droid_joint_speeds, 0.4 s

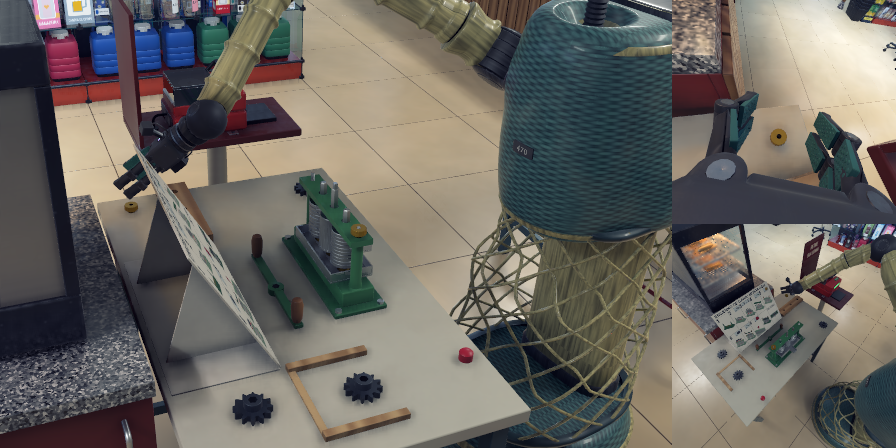R joints 128 30 20 93 61 44 112, 944 -442 88, 62 -43 -65, -57 -82 0, 74. Torso joints 543. Base. Camera 1485 1159 969, -48 -71 -51, -84 54 4

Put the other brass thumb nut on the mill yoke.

[-0.17, 0.00, -0.01, -0.08, -0.16, -0.05, 0.14, 0.54, -0.003, 0.000, 0.000, 0.000]
